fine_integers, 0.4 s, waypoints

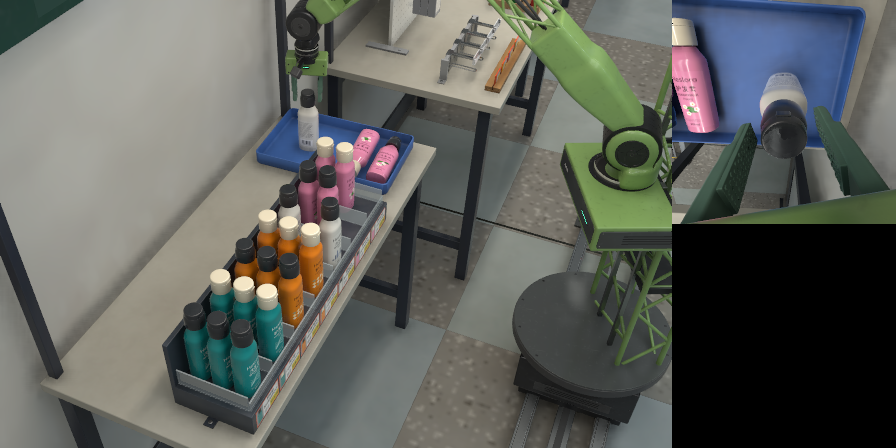R 892 -244 173, 1 0 -100, 100 -8 1, 58. Base. Camera 822 1620 1374, 0 -74 -67, -100 0 0
89202,-24420,17274,23073,21265,122,5801,0,0,0

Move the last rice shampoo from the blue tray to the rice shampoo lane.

89179,-24424,17309,23073,21267,121,3007,0,-7,-3
